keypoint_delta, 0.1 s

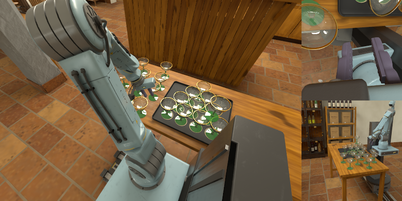R -25 505 466, 39 92 -7, 91 -40 -13, 27. Base. Camera 706, 0 76 64, 100 0 0

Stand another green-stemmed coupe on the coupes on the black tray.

R455518512498501501498501501
